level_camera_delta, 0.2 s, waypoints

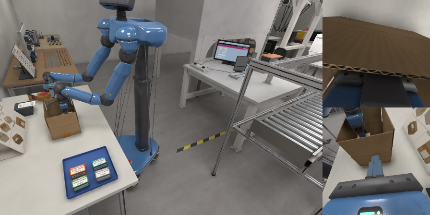R -825 706 1198, 46 47 -75, -85 1 -53, 0. L -666 777 1050, -1 100 0, 53 0 -85, 49. Base. Camera 870, 3 53 85, 100 -6 0

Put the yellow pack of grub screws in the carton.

R501499500 L504541501500500499490 B500500500
